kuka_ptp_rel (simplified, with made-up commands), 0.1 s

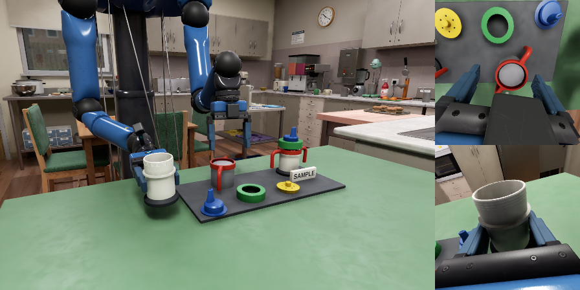R joints -18 -9 92 -80 -24 -93, 575 -144 89, 98 -9 -17, -10 -99 -5, 65. L joints -16 18 102 0 -112 -2, 533 83 138, 14 -4 -99, -31 -95 -1, 94. Torso joints 723. Camera 1127 -340 326, -81 52 -25, 54 84 1

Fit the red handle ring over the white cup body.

R: PTP_REL {A1 -0.18, A2 0.06, A3 -1.70, A4 -4.29, A5 -0.68, A6 4.15}
R: GRIP(57.0)
L: PTP_REL {A1 -0.68, A2 -1.08, A3 0.55, A4 -0.07, A5 0.51, A6 0.65}
